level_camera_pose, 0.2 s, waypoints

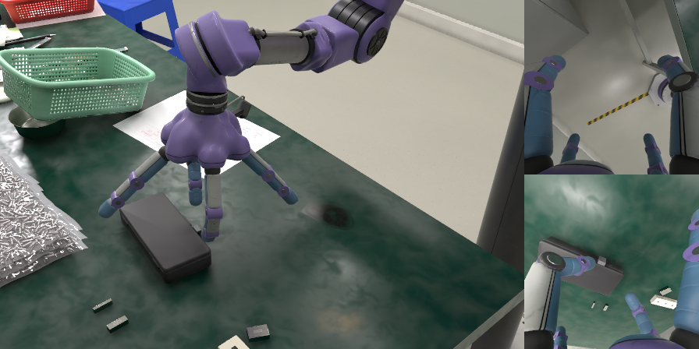R -95 642 762, -8 99 -15, 27 -12 -96, 83, tips 0 -51 179, 147 0 157, 0 51 179, -147 0 157. L 339 592 337, 0 100 0, -80 0 61, 195, tips 0 110 179, 110 0 179, 0 -110 179, -110 0 179. Camera 724, 0 60 80, 100 0 0
R476661440492599485527488404083t500500500i500500500m500500500r500500500 L585648334500600500420500561195t500500500i500500500m500500500r500500500

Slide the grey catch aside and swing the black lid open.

R476668440492599485527488405083
